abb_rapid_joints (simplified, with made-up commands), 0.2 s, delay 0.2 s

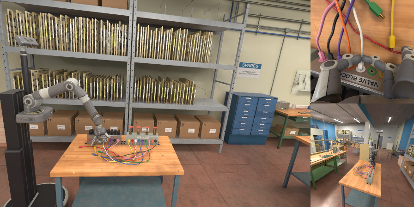R joints 12 58 17 99 136 -16 46, 671 24 54, 25 4 -97, -97 3 -25, 0, tips 0 -13 159, 30 112 167, 0 8 162, -30 112 167. Torso joints 978. Base. Camera 859 -1675 925, 18 95 -24, 98 -17 8
MoveAbsJ [12.0,58.2,16.7,99.1,135.9,-16.2,46.5], v10, fine, tool0;
g_MoveTo 0.0;
Set_thumb [0.0,-13.1,159.1];
Set_index [30.3,112.5,166.5];
Set_middle [0.0,8.5,161.6];
Set_ring [-30.3,112.0,166.9];
Set_torso [978.3];
Set_base [0.0,0.0,0.0];

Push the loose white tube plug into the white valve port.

MoveAbsJ [11.6,58.1,16.4,99.3,135.9,-16.1,46.9], v10, fine, tool0;
g_MoveTo 5.3;
Set_thumb [0.0,-18.1,157.6];
Set_index [30.3,120.6,160.5];
Set_middle [0.0,14.5,159.5];
Set_ring [-30.3,122.1,158.8];
Set_base [0.0,0.0,-0.1];
